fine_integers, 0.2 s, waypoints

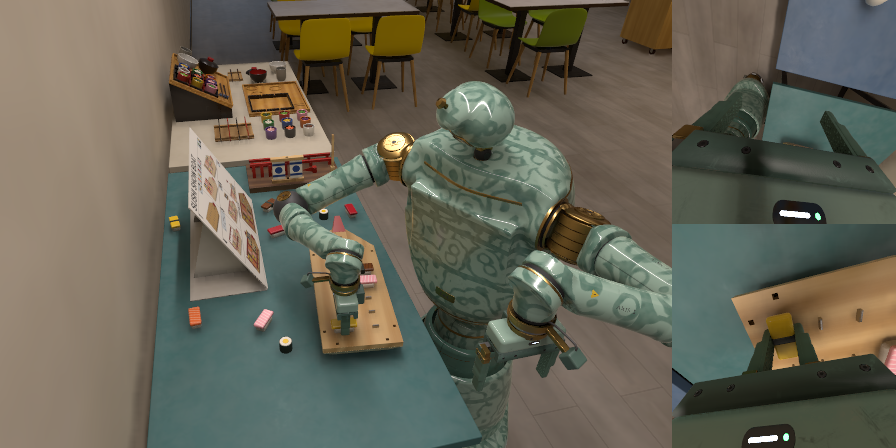R 427 -101 835, -2 0 -100, -60 -80 1, 28. L 439 304 1031, 0 0 -100, 87 -50 0, 110. Base. Camera 1033 485 1713, -57 -59 -57, -72 69 1
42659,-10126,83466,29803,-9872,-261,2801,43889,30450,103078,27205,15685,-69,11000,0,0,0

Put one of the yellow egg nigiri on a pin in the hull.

42660,-10210,83240,29760,-10060,-263,2217,43934,30434,103030,27256,15594,-68,11000,34,59,-1
